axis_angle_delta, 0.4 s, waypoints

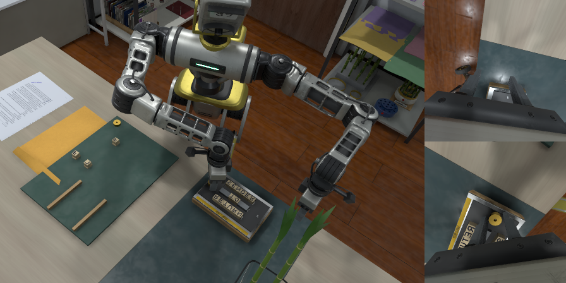R 369 110 59, 0 0 -100, -95 -30 0, 34. L 419 399 120, 0 0 -100, 91 -41 0, 60. Base. Camera 1051 139 1075, -64 -5 -77, -23 97 13

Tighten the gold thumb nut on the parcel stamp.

right position: 0.0 -0.2 0.0; rotation: 0.00 0.00 1.00 51.8
left position: 0.0 0.0 0.0
base: 0.0 0.0 0.0
